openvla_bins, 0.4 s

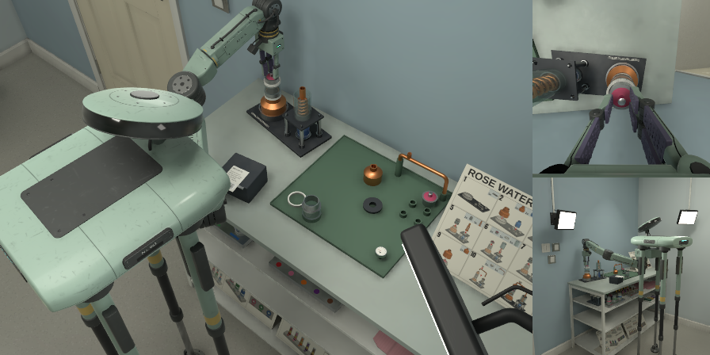R 18 -353 1985, 6 67 74, -68 -52 52, 26. Base. Camera 1442, -7 -66 -75

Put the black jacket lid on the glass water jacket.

135 138 83 128 128 128 150 128 128 128
